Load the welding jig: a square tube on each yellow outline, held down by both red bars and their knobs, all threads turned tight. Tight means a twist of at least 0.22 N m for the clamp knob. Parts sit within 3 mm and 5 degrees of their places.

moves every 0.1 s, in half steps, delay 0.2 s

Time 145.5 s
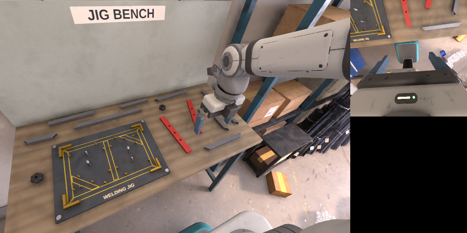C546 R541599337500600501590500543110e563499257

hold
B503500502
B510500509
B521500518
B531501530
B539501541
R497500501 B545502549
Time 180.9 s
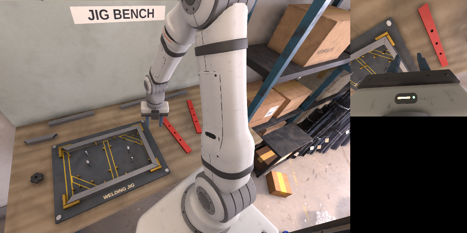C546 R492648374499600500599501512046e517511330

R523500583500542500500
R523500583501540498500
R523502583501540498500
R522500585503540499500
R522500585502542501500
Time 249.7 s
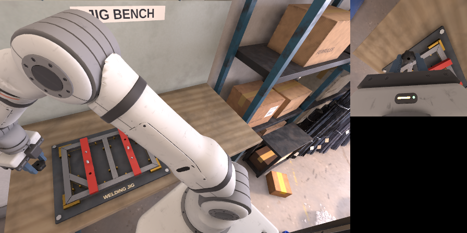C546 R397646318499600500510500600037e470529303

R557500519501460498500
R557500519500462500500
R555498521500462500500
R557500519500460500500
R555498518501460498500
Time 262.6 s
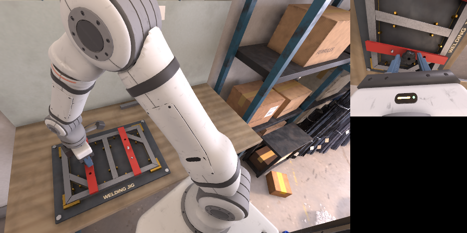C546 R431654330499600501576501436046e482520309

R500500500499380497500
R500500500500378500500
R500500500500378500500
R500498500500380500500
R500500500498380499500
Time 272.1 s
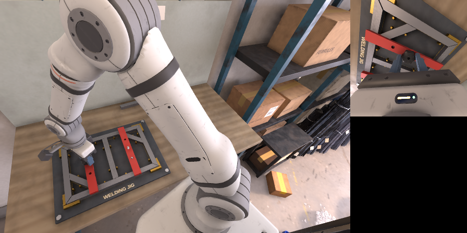C546 R431654329500600501421500561037e482520310

R500500500502620501500
R500500500502618501500
R499500502502618501500
R499500502502620501500
R499500502503620499500
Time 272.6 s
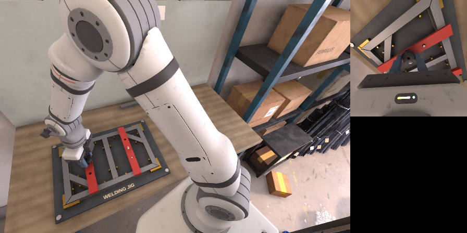C546 R431654329500600500511500599037e482520310

R499500502503618499500
R499500502503618499500
R499500502503618499500
R501500503503620499500
R501500503503620499500
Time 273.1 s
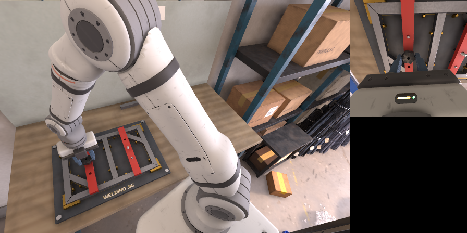C546 R431654329499600499590501543037e482520310

R501500503501618498500
R501500503501618498500
R501500503501618498500
R502500501501620498500
R502500501501620498500
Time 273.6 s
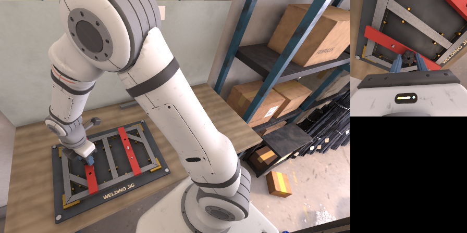C546 R430654329499600500583501445037e482520310

R502500501501616498500
R502500501501596498500
R502500501501570498500
R502500501500540500500
hold
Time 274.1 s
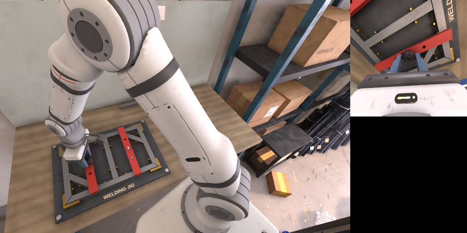C546 R430654329499600500501500400037e482520310

hold
hold
R502500501500486500510
R502500501500468500509
R502500501501432498500
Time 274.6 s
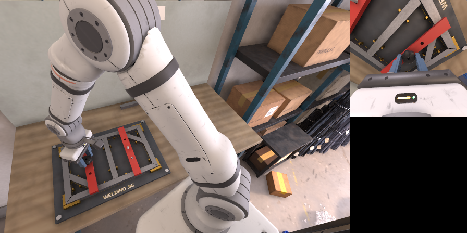C546 R430654329499600500483500401037e482520310

R502500501500400500500
R498500499500382500500
R500500500500380500500
R500500500500380500500
R501500498498380499500
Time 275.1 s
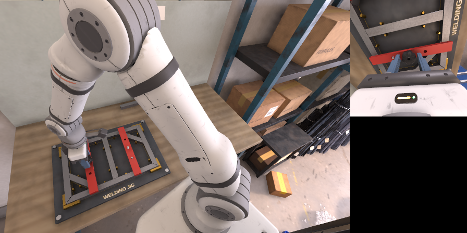C546 R431654330499600501544501410046e482520310

R500498500498378499500
R500498500500378500500
R500500500500380500500
R501500498500380500500
R500500500501380498500
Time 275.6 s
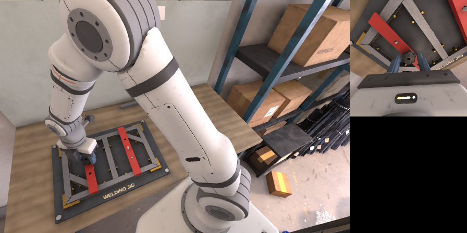C546 R430654330499600500600501493046e482520310

R500500500500378500500
R500500500500378500500
R500500500498380499500
R500498500501380498500
R500500500500380500500
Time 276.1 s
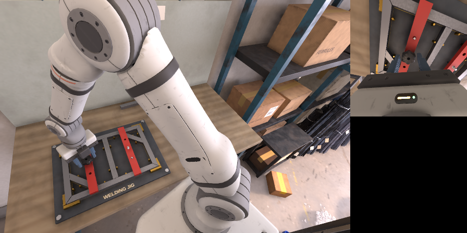C546 R431654329499600501557500582046e482520310

R500500500500380500500
R502500501500380500500
R500500500501378498500
R500498500500378500500
R500500500498380499500
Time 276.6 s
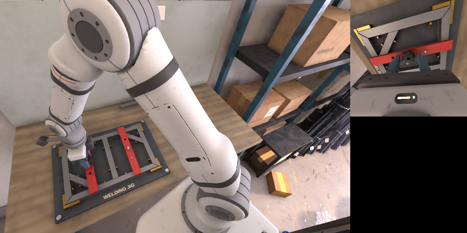C546 R431654330499600501459499591046e482520310

R500500500498380499500
R500500500500380500500
R500498500500378500500
R502498501500378500500
R500500500500384500500
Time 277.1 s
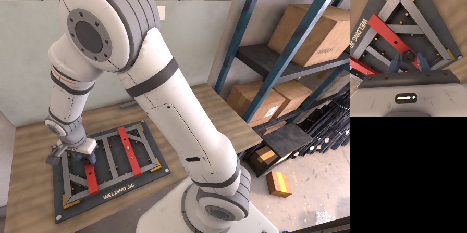C546 R430654329500600500401500510046e482521310

R500500500500408500500
R501500498500440500460
R501500498500484500460
R500500500500524500460
R500500500500566500461
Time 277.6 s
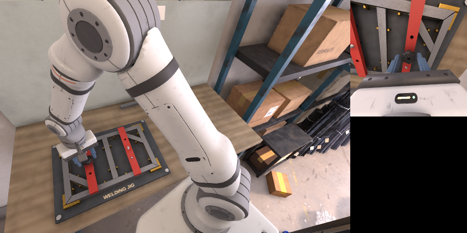C546 R431654330500600501427500432046e482520310

R500500500500594500500
R500500500500610500500
R500500500502614501500
R500500500502616501500
R502500501502614501500
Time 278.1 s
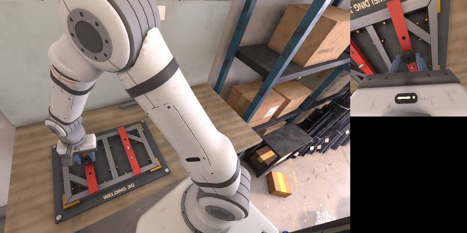C546 R431654329500600500402500480038e482520310

R502500501500614500500
R502500501500614500500
R502500501502614501500
R502500501502614501500
R502500501502614501500
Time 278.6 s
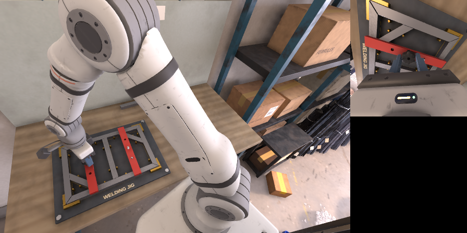C546 R431654329500600500429500571038e482521310

R502500501502614501500
R502500501502614501500
R502500501502616501500
R502500501502616501500
R502500501501614498500
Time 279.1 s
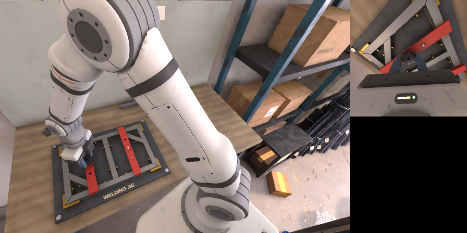C546 R430654329500600500509500600038e482521310

R502500501501614498500
R502500501500614500500
R500500500502614501500
R500500500503614499500
R500500500500614500500
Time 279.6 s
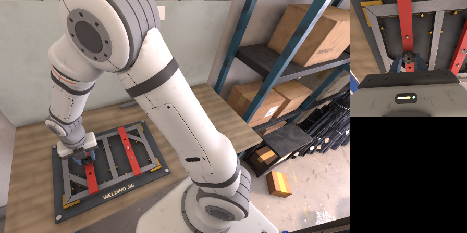C546 R431654329499600500593500538038e482521310

R500500500500614500500
R500500500500614500500
R500500500500610500500
R500500500500586500500
R500500500502560501500
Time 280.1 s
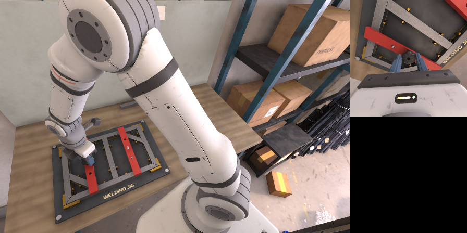C546 R431654329500600500583500445038e482521310

R500500500500530500500
R500500500500512500500
hold
hold
R502500501500514500500
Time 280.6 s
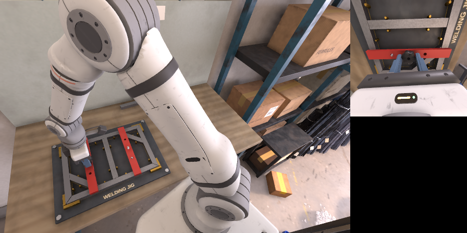C546 R431655329500600500551501414037e482521310

R502500501500526500500
R500500500500530500500
R500500500500526500500
R498500499500518500500
hold
hold
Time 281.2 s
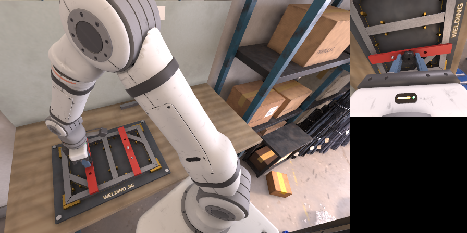C546 R431655329500600500537500407037e482521310

R500500500500512500500
R500500500500520500500
R500500500502522501500
R500500500502518501500
R500500500500512500500
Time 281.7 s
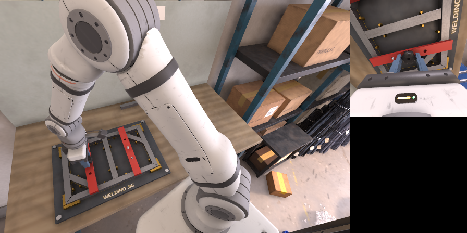C546 R431655329500600500531500405038e482521310

hold
hold
R500500500500512500500
R500500500500520500500
R500498500500522500500
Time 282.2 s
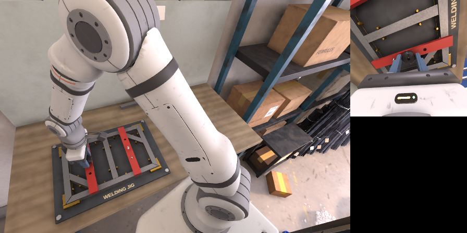C546 R431655329500600501522501402038e482521310

R500498500500518500500
hold
hold
hold
hold
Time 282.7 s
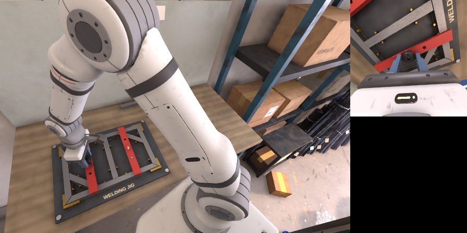C546 R431655329500600500509501400038e481521310

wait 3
R499498502500516500500
R499498502500532500500
R499498502502536501500
R499498502502530501500
R500498500502518501500
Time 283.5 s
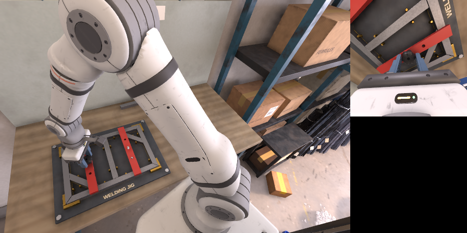C546 R431654329500600500499500400038e481521310

hold
hold
R502498501500504500510
hold
hold
hold
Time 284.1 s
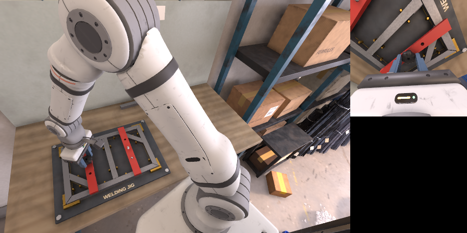C546 R430654329500600501486501401037e482521309

R500500500
hold
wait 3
R503478502500498500500
R510456511500494500500
R530448538500484500500
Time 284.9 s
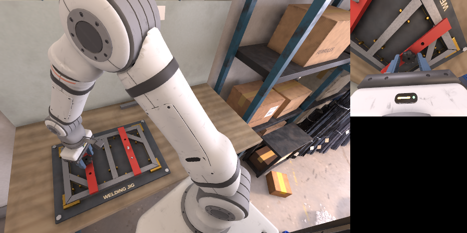C546 R431654330500600501485501401047e482520310

R550458567500472500508
R565474588500464500500
R569488593500460500500
R571496590500458500500
R570500591500458500500
